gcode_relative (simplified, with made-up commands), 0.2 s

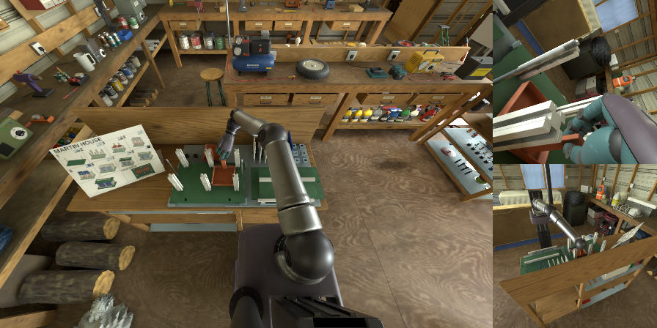R 556 287 151, -11 45 -89, -98 8 16, 3, tips 15 38 124, 24 54 125, 6 56 125, -10 40 64, -22 39 58. Base. Head 0 56. Camera 15 155 886, 56 0 -83, 0 -100 0

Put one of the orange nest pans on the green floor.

G91 G1 X-0.2 Y0.6 Z-0.2 A0.0 B0.0 C0.0 S0.0
M100 (thumb) 1.3 9.7 -7.3
M100 (index) -1.3 -6.0 -3.9
M100 (middle) -0.1 -5.6 -3.2
M100 (ring) 0.0 0.0 -1.7
M100 (little) 0.5 0.4 -1.7
